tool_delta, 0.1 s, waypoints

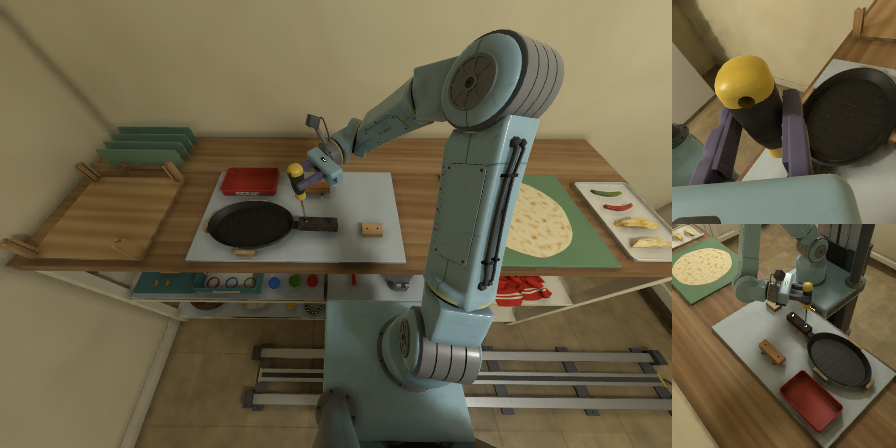R -97 368 380, -80 9 -59, -59 3 80, 32. Camera 590, 0 83 56, 100 0 0

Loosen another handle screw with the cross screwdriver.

R501500499493500501468
